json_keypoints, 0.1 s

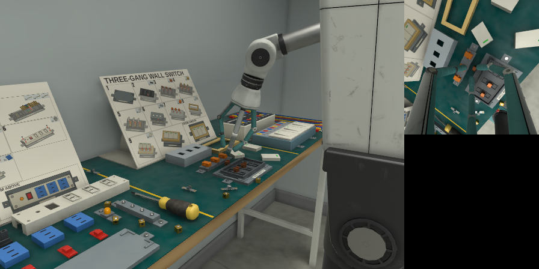R 453 -438 58, 31 0 -95, -95 5 -31, 29, tips 0 -21 199, 18 10 199, -18 11 200. Base. Camera -28 354 359, 57 -77 -27, -80 -59 1
{"arm": {"points": [416.2, -438.1, 172.1, 476.6, -439.5, 65.6, 430.1, -437.0, 50.4], "thumb": [0.0, -21.0, 199.3], "index": [18.1, 10.1, 199.4], "middle": [-18.0, 10.6, 199.7]}, "base": [0.0, 0.0, 0.000]}

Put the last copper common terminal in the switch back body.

{"arm": {"points": [413.9, -439.2, 166.0, 477.6, -438.6, 61.4, 431.6, -438.3, 44.8], "index": [18.2, 10.1, 199.4], "middle": [-18.0, 10.7, 199.7]}, "base": [0.0, -0.1, 0.000]}
